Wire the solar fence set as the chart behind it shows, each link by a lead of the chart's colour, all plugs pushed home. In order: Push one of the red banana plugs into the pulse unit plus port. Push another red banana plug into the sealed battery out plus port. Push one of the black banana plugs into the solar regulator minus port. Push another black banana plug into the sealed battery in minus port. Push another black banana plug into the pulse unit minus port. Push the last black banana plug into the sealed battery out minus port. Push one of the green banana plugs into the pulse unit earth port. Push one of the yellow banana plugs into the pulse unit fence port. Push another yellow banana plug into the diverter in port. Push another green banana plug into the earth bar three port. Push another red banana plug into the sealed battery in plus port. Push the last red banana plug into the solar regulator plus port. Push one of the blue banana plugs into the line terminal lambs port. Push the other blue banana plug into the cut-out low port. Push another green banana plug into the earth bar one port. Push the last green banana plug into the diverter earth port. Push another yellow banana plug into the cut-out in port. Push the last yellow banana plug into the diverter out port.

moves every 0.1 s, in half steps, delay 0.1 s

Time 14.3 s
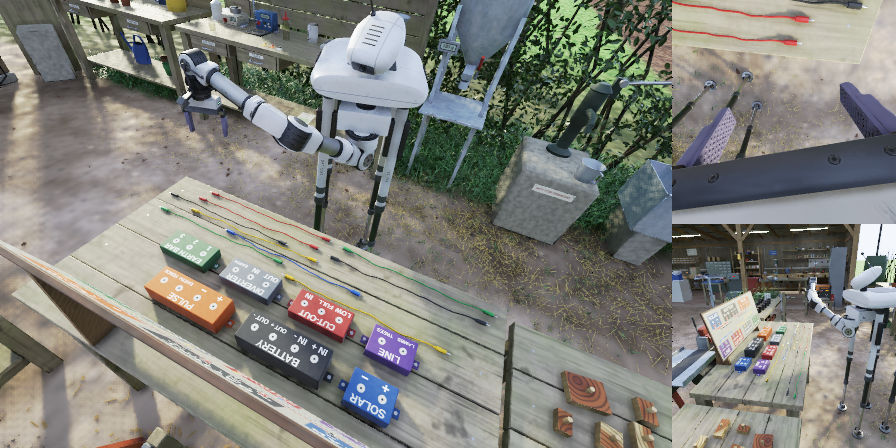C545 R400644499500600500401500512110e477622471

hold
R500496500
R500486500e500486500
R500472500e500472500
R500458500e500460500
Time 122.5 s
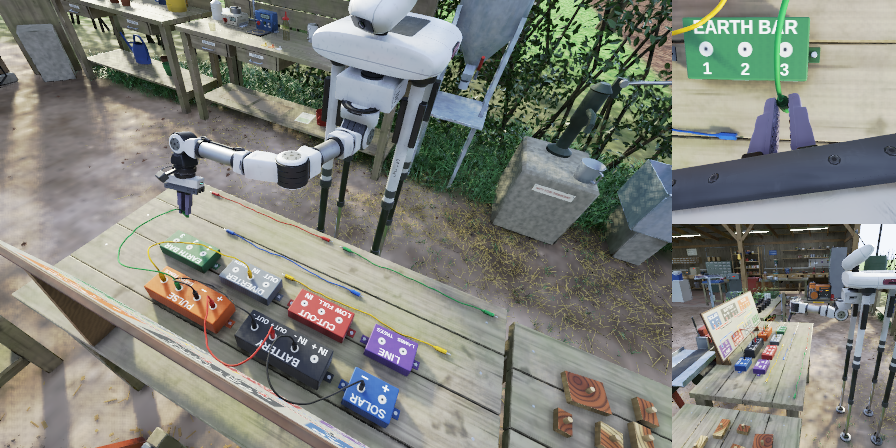C545 R388685435488591461403497524012e480626428

R473516437455526512500
R477512451461524512500
R483508464471518508500
R491504481484510504500
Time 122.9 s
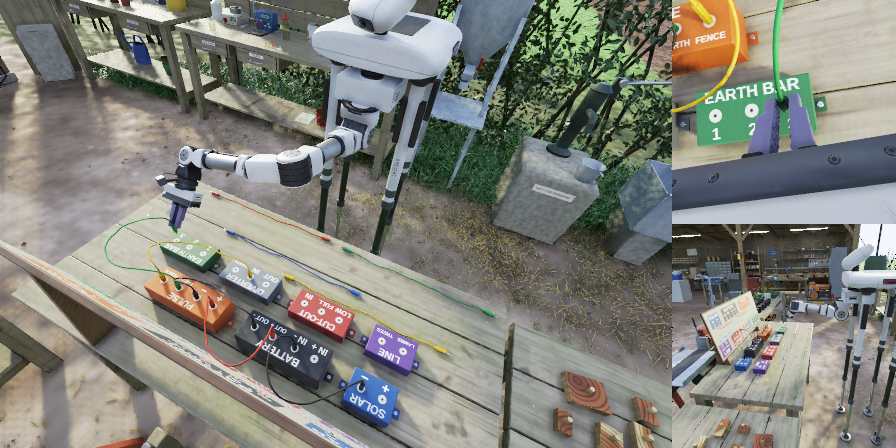C545 R383688423473575439408500540012e481624427

hold
hold
hold
hold
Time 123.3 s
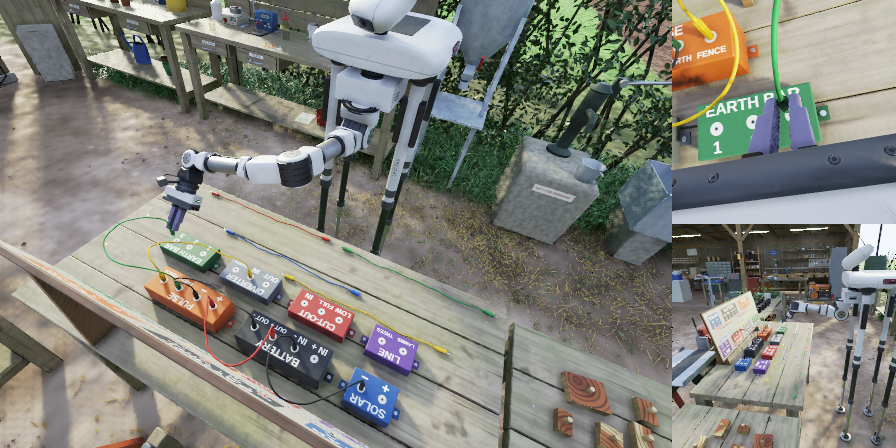C545 R383688421471572437410501543012e482624427

R501516506
R501532510
R501534504
R497522494e494506503
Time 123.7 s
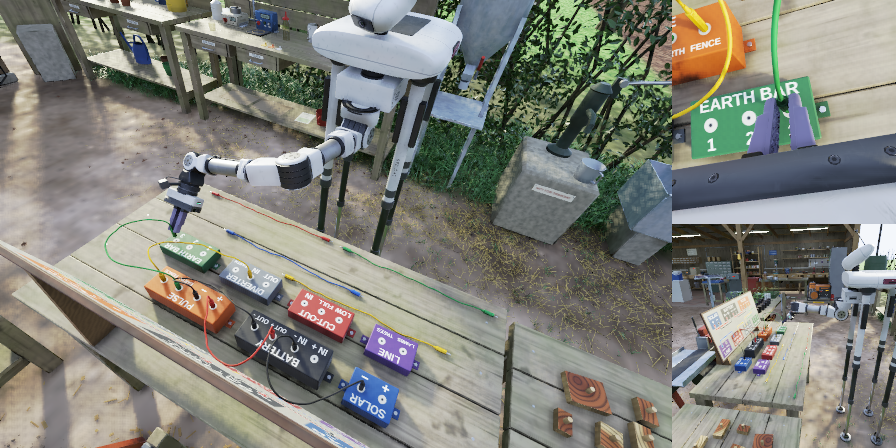C545 R383692422471572437410501543012e481626427

R497514494500500502500
R498512500
R500512500
hold
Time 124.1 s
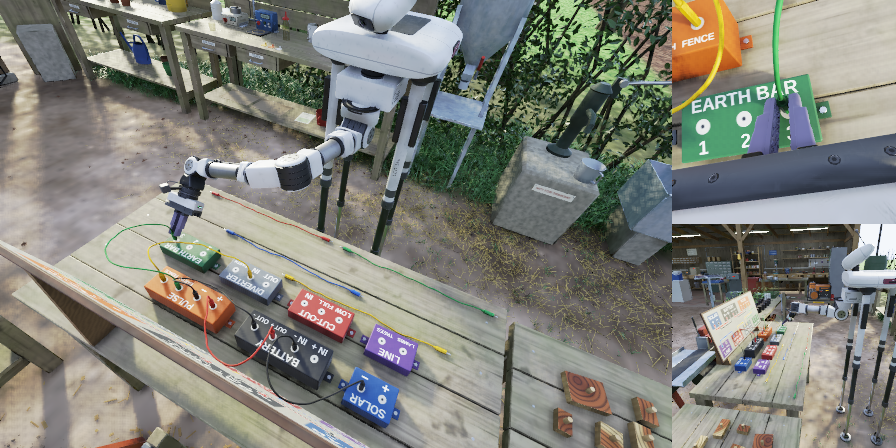C545 R382695421470571437410500543012e481627427

hold
hold
R500512500
R500522500
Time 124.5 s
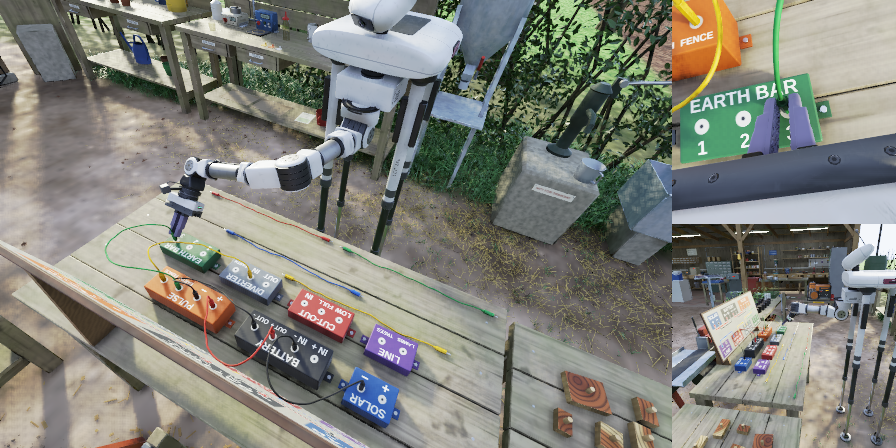C545 R382695421470572437410500543012e480628427

R500526500
R500530500
R500524500
hold
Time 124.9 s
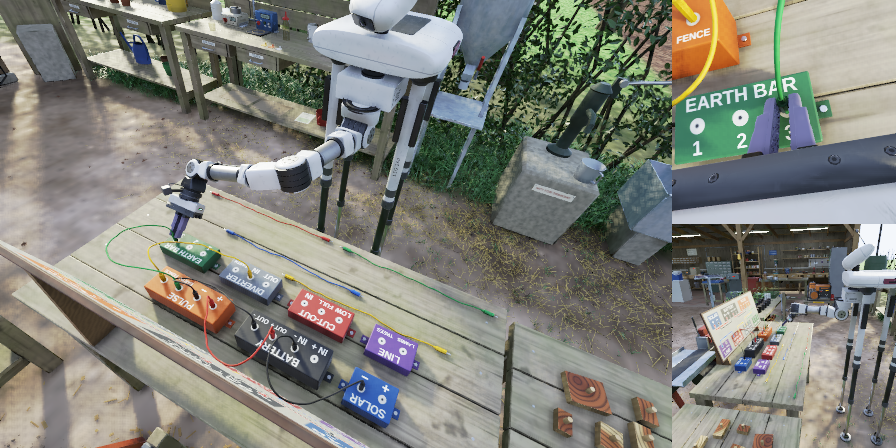C545 R382697422469570436410499543012e480629427

hold
R500510500
R500500500504500497510
R500496500504500497500
hold
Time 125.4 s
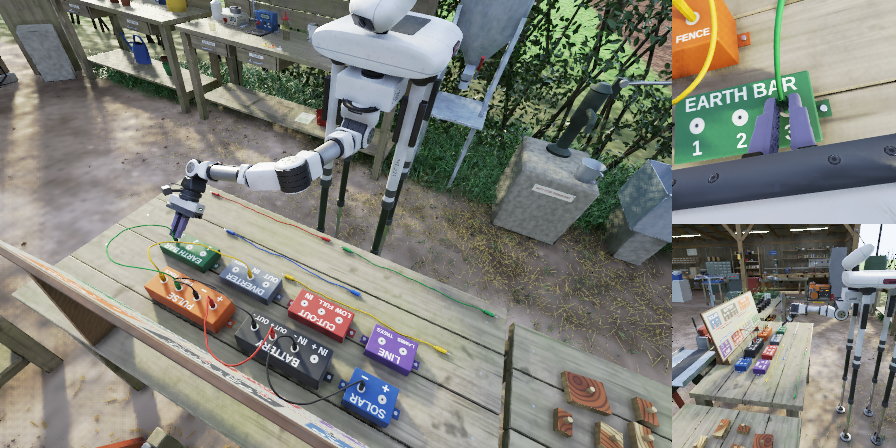C545 R382697422470571436410500543012e480629427

hold
hold
hold
R502500502500500500504
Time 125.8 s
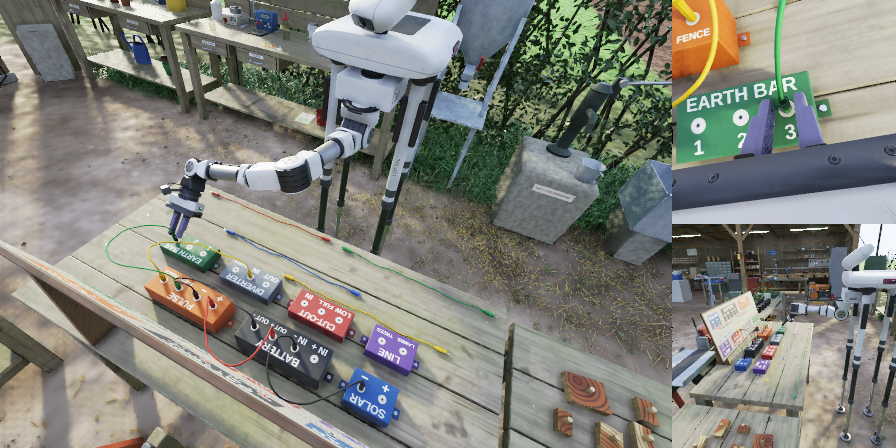C545 R382697422470572437410500543022e480629427

R510492517e500490500
R521484533502502498500e506482497
R545478546505506489500e521470489
R570476551509514479500e536464481
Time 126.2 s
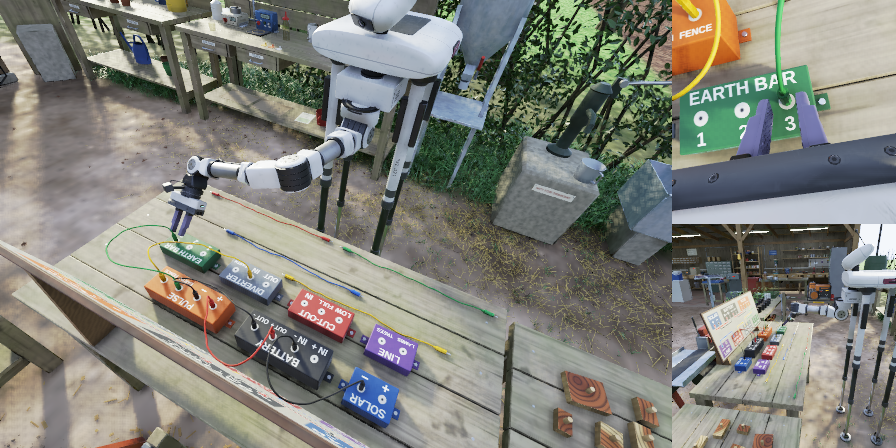C545 R384695425470572437410500543026e481627427

R598476549515522466500e555458472
R617480544522528456500e568462468
R630486534524530452500e576462469
R633490526525532450500e577468473
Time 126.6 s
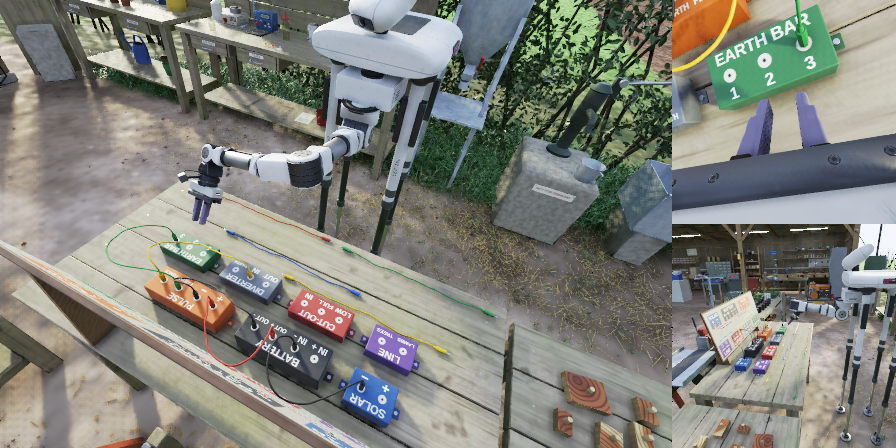C545 R402690435478583448418513556026e491620422

R634492519525532450500e576474477
R636492517525532450500e576482479
R638492517523532450500e570484484
R638492517523532450500e565486489
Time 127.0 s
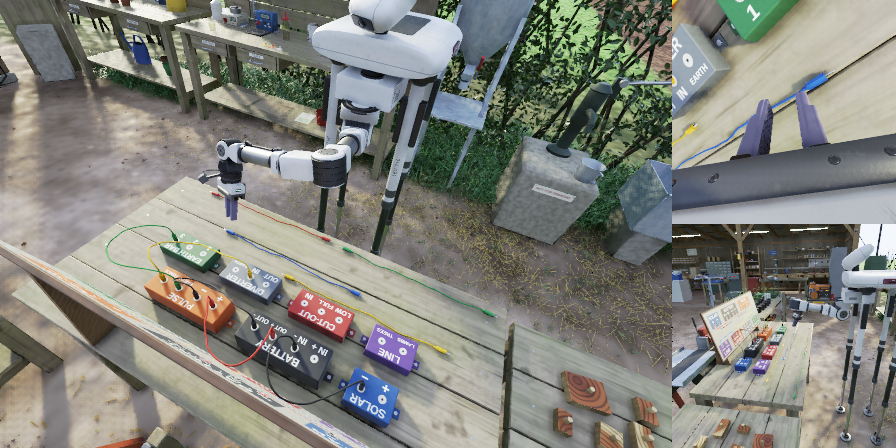C545 R429688440498594466440526576026e507614417

R636492517525532450500e561488491
R635492515525532448500e554490494
R635494513523532448500
R633498513523532450500e546492498
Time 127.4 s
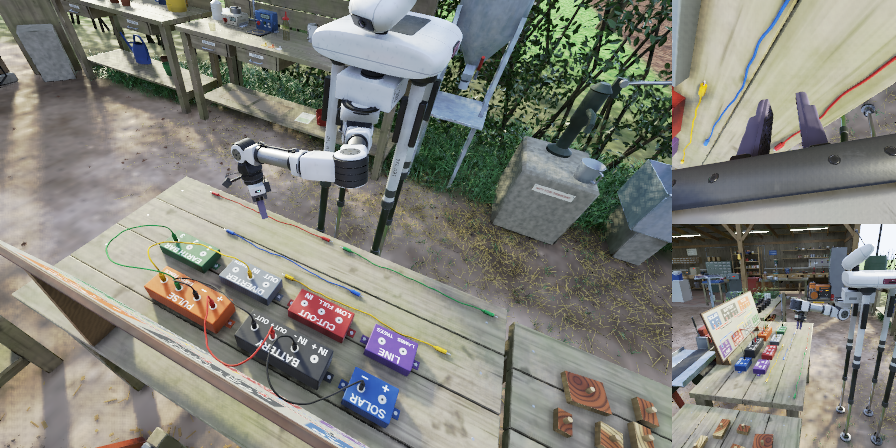C545 R453687443521595478465529589026e520611414

R633508511525532450500e535472505
R628520506525532450500e525478505
R611534500523532450500e506500499
R588546496523530450500e474502500
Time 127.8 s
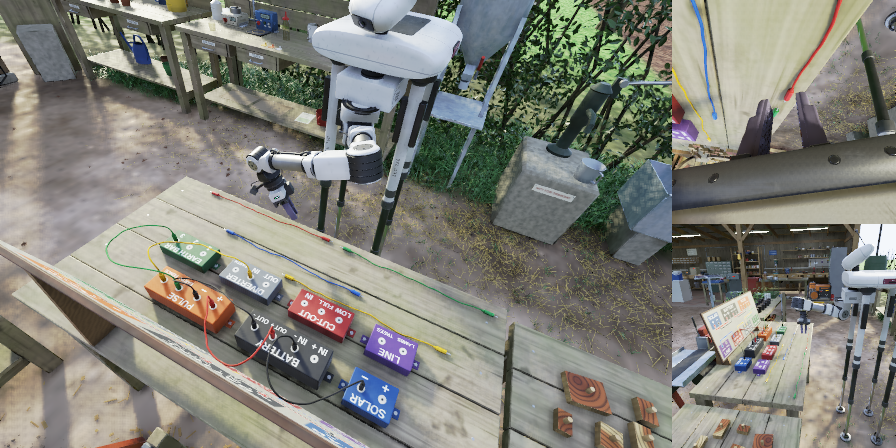C545 R483688445551585485499518598026e528608415

R559550492520526459500e458512500
R535542489514520470500e463524497
R517526494508510483500e477524497
R506510497e490510499
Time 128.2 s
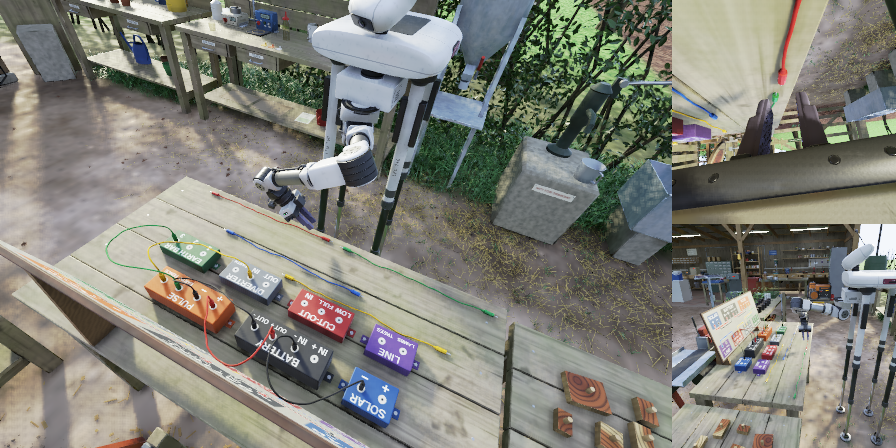C545 R497698444570569484521502598026e522611414

hold
hold
hold
hold
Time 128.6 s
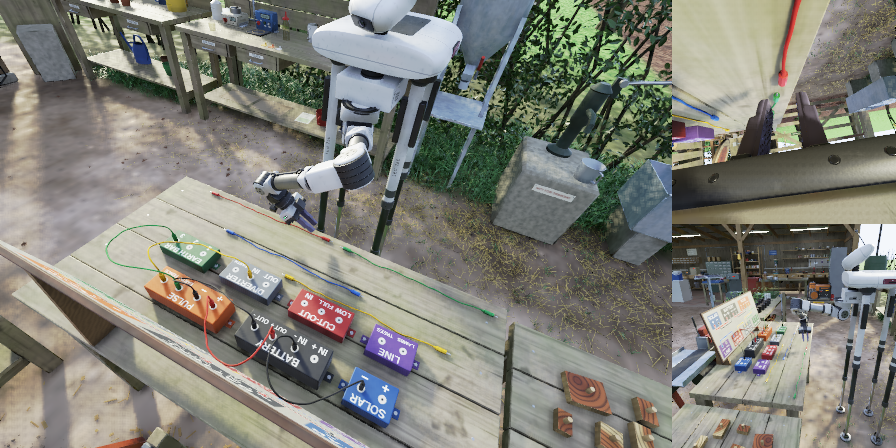C545 R498699444572567484522500598026e521612414

R522516495
R541534492500502500500
R555548488
R551550489
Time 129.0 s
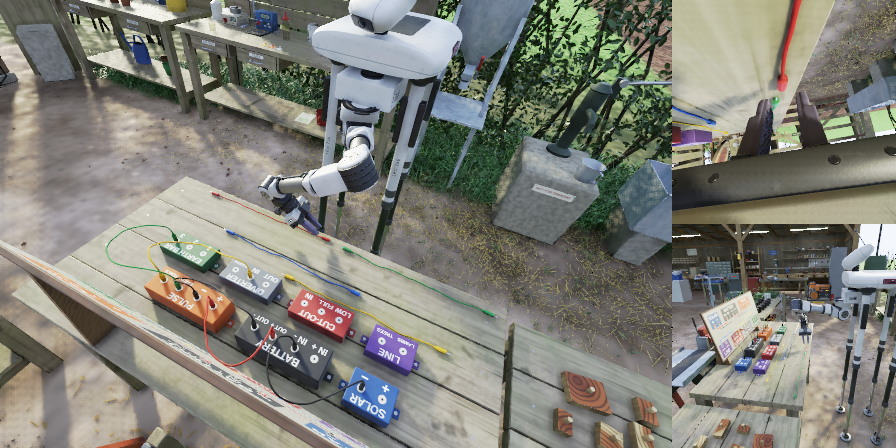C545 R503703443572567483523500597026e524613414

R535544491500502500500
R518534495
R506520499
R504512499500500502474
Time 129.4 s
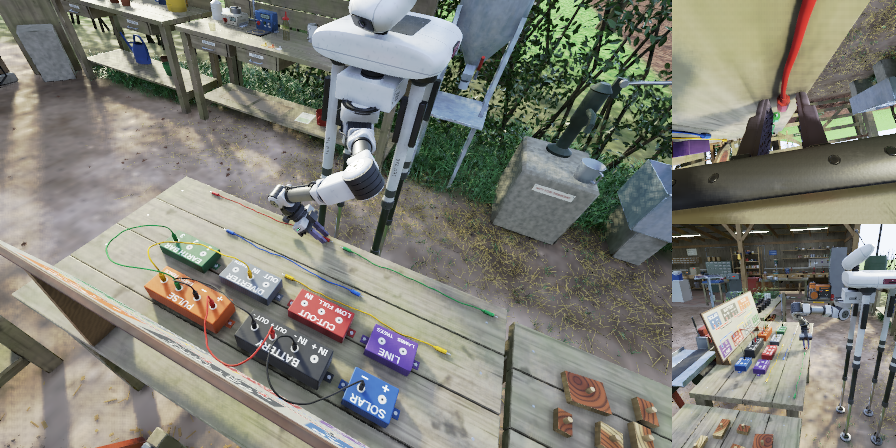C545 R509710441572567482524500597026e528618413

R504512499500500502500
hold
hold
hold
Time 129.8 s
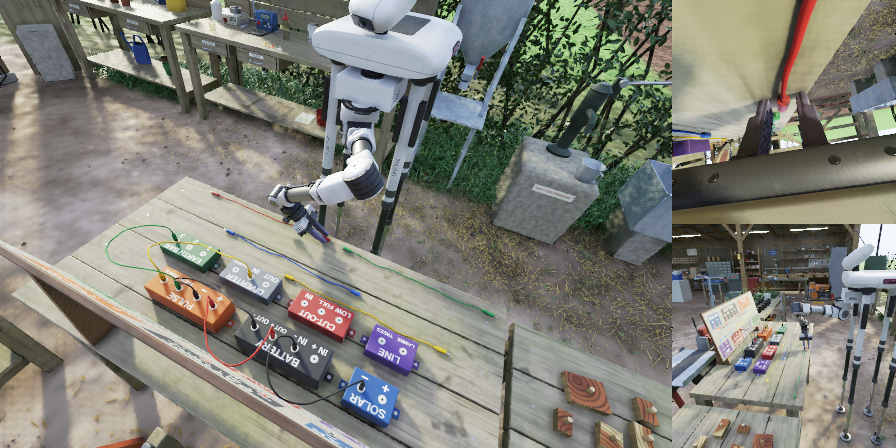C545 R509710441573566482524500597026e528618413

hold
hold
hold
R502486498e505480503
R500456498
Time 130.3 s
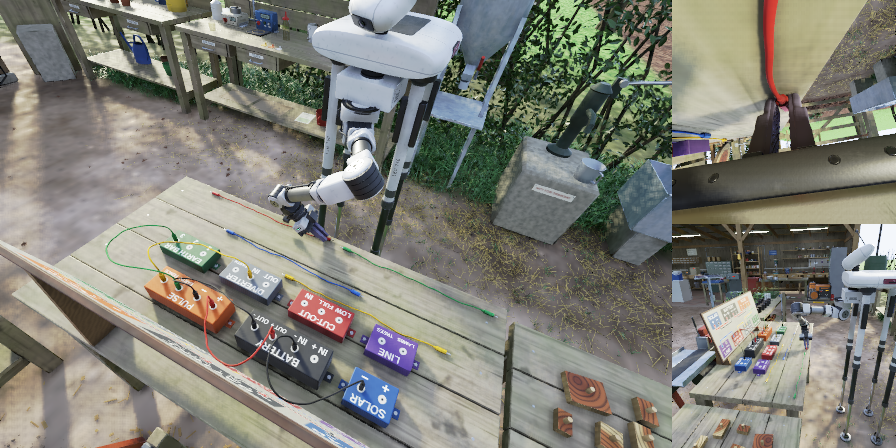C545 R509710441573567482524500597011e528618413

R505424495499494508500
R513408490500488516500
R532404469501480524500
R552408450500476530500
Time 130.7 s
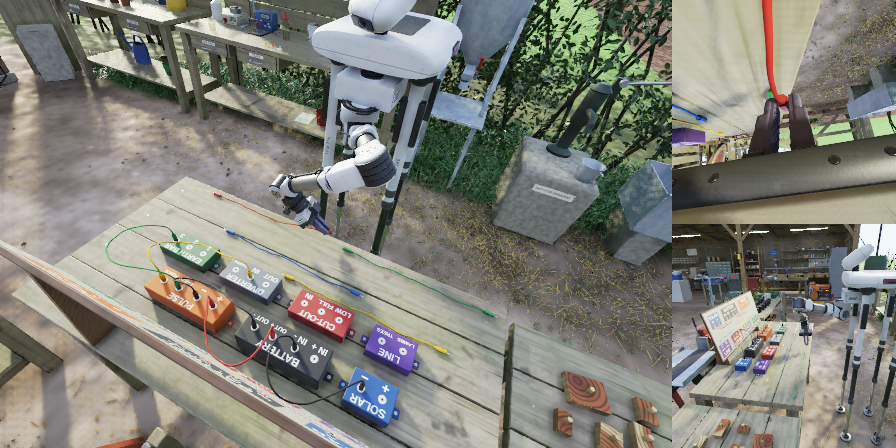C545 R510698440569571485520502598011e537606415

R569428432499472533500e678422590
R578452420499474533500e683482591
R582476410499474533500e680552586
R588490405497474533500e658568589
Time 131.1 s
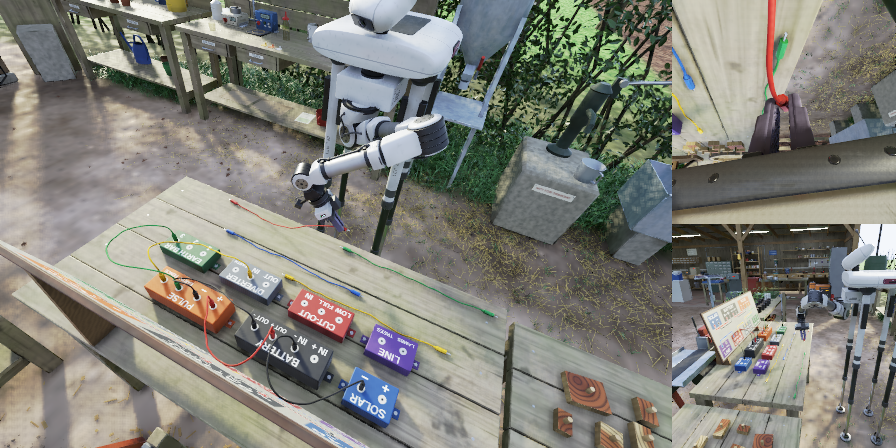C545 R522683428553585496502504600011e572593431

R591498402494474531500e622550590
R591502402492474531500e590538582
R589504403490476532500e571536573
R589504401490476532500e557542561
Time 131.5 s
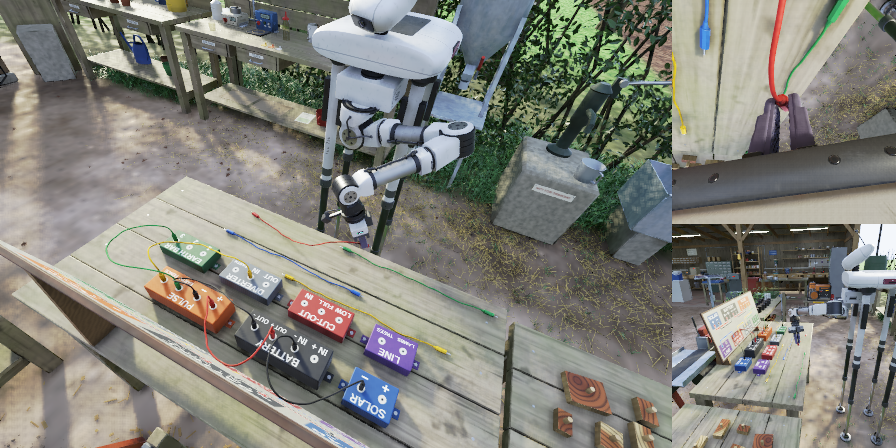C545 R541681408533595501482505598011e599604449

R587504401490476530500e543544546
R585504399488474530500e531546532
R569500391488474528500e515544508
R550496384486474528500e502542488
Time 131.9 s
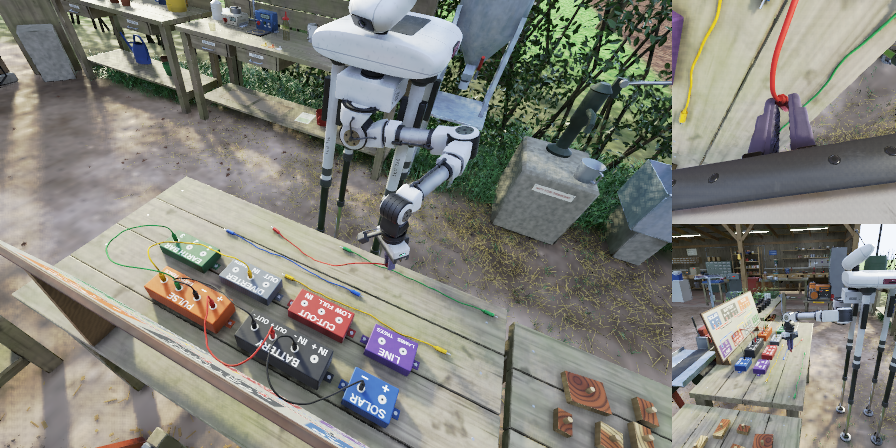C545 R559682388511599498464506593011e608613459

R496490389486476528500e484536462
R442486405484476527500e475530451
R393482430483476525500e471522450
R372482453483474525500e474516459
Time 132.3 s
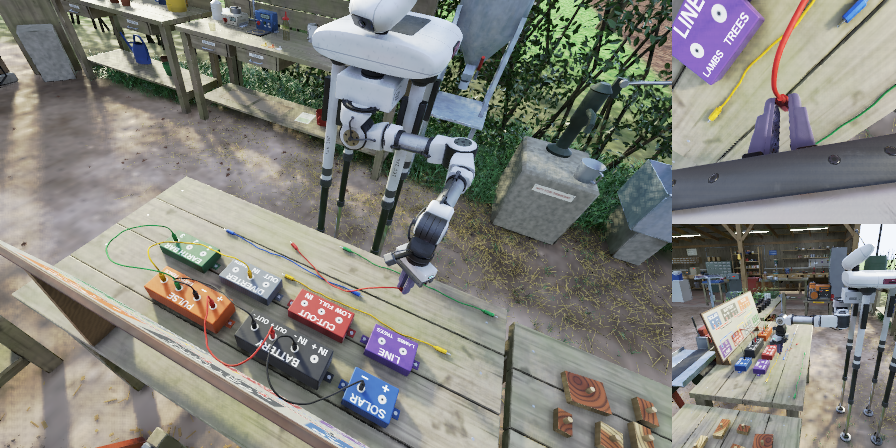C545 R563680369494599491449505586011e606620453

R366484464482474527500e475512463
R367488460481476525500e470514460
R374494449481476525500e463518453
R380500434481474523500e454520446
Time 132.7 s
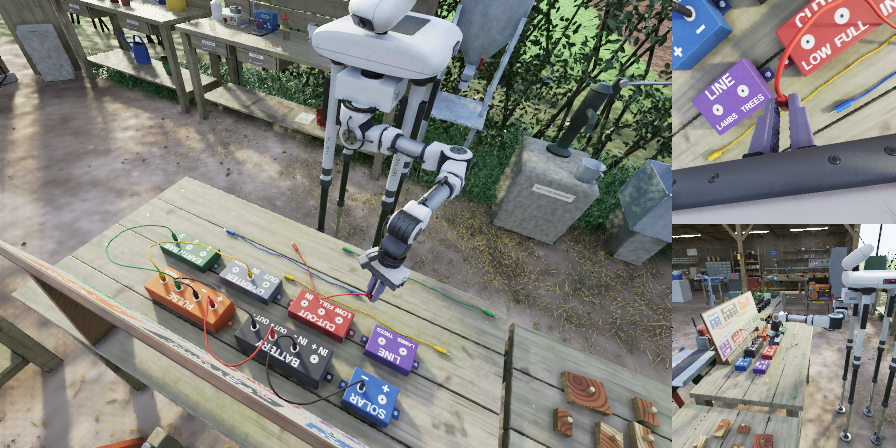C545 R536676358479594475432505573011e601623445

R391508418479474521500e450524446
R402514409477474521500e441532442
R420518406477474521500e444534449
R437518412476474519500e452532460
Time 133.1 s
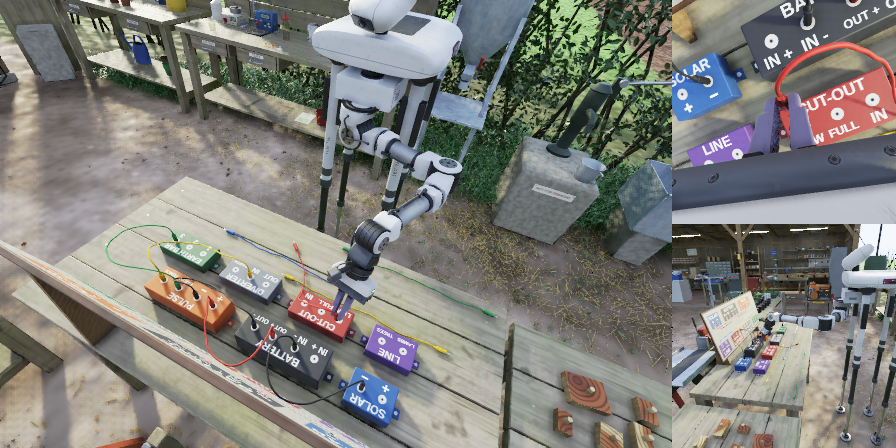C545 R513677342471586458419502559011e590628434

R457516427478476515500
R470512444483482510500
R483508466491490507500
R494504487496496503500
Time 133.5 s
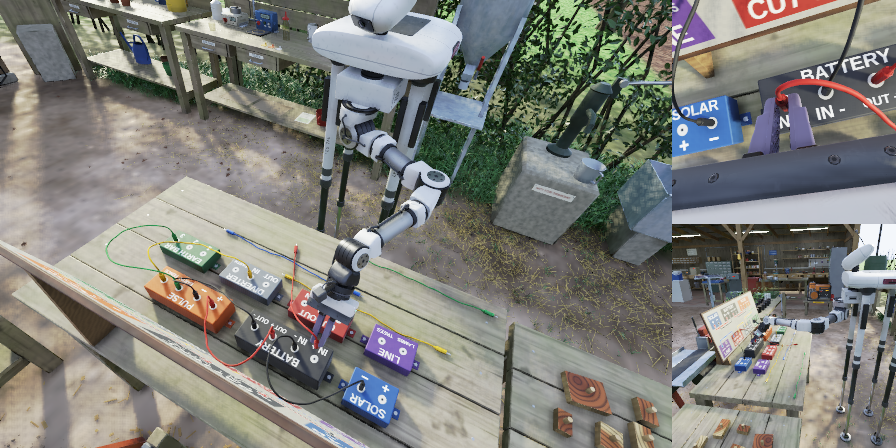C545 R503680327470576442411500545011e582634427

R502500498498498500500
hold
hold
hold
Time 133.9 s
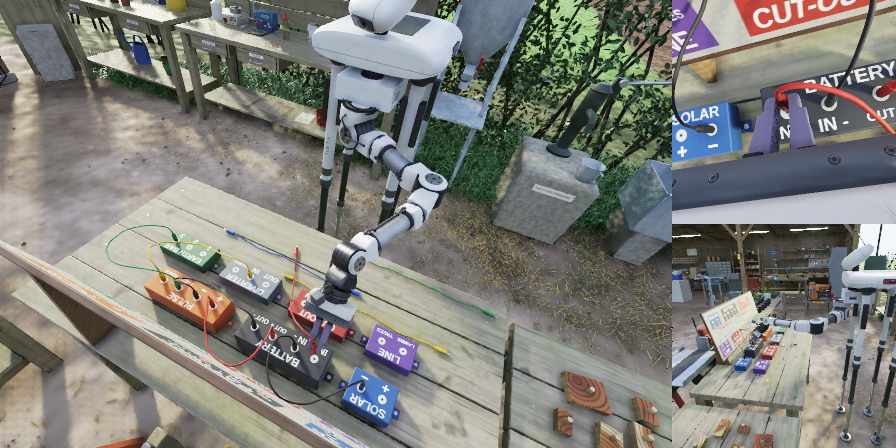C545 R503680325471574440410500543011e581635427

hold
R504520501
R508538503e505514503
R506540497
R499524492
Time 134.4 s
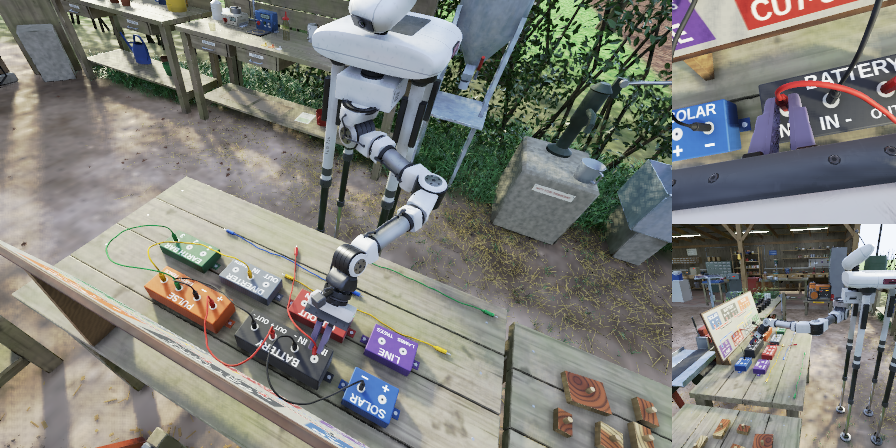C545 R503684325471574440410500543011e582636427

R495516493
R498514498
hold
hold
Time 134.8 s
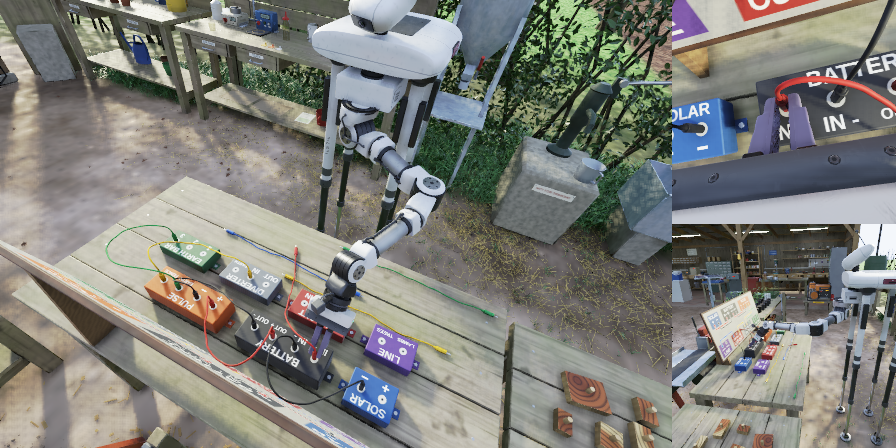C545 R503688324471574440410500543011e581638427

R500506498
hold
R500506498
R500514500
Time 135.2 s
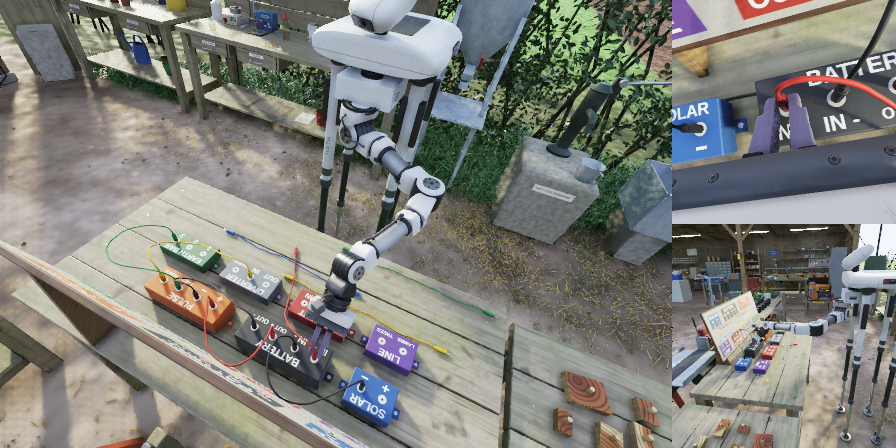C545 R503688324471574440410500543011e581638427

R500522500
R500528500
R500532500
R500528500
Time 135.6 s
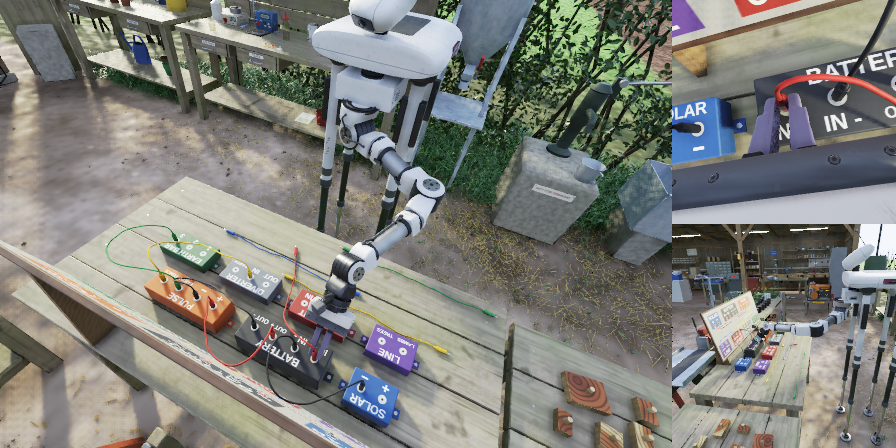C545 R503690325470573439410500543011e581640427

hold
hold
R500512500
R500502500504500497511
R500500502
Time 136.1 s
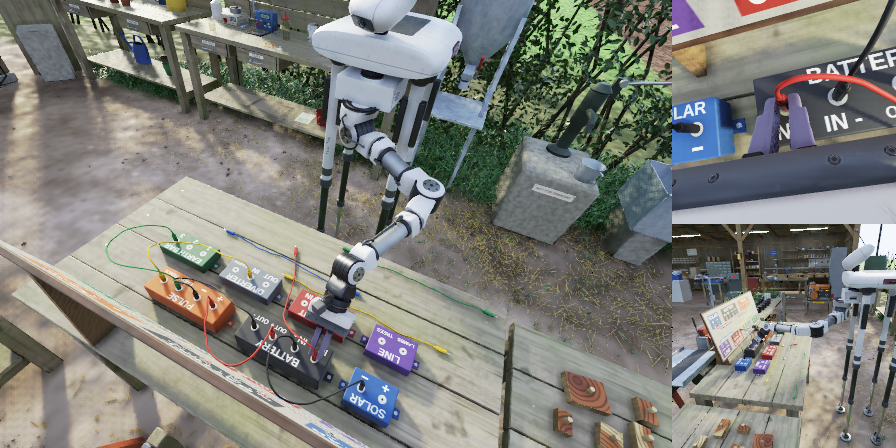C545 R503690325470573438410500543011e581641427

hold
hold
R502498502502500500500
R508492517e516486510
